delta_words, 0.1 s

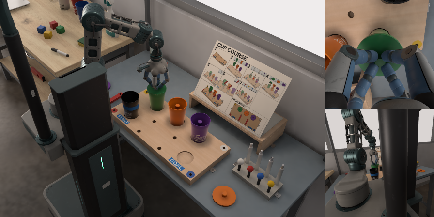R -33 1082 1350, 0 100 0, 17 0 98, 16, tips 0 -18 156, 18 0 156, 0 17 156, -17 0 156. Base. Camera 1226, 0 68 74, 100 0 0

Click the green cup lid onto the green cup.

R down 5 tipaway 0 close 15t500509496i483500490m500484491r518500490 B500500500
